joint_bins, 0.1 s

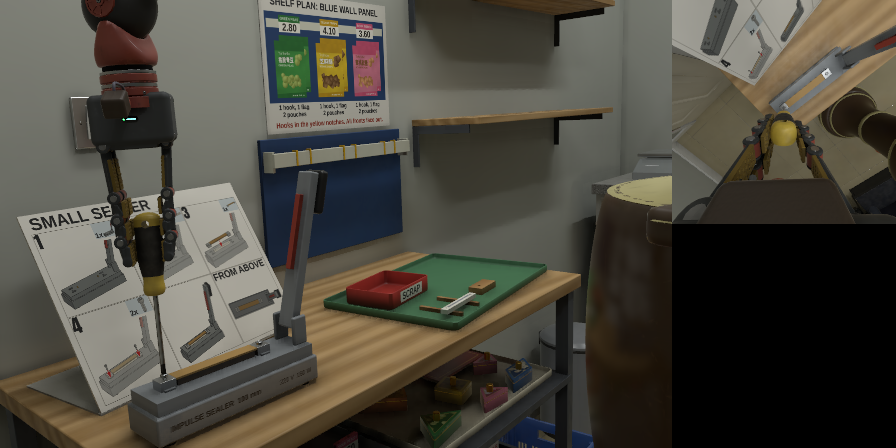R joints -51 33 25 72 0 51 68, 454 533 240, -1 -1 -100, -29 -96 1, 30. Torso joints 354. Camera -318 636 380, 90 -41 -17, -42 -90 -5

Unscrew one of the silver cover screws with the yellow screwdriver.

128 129 128 127 128 129 86 42 128
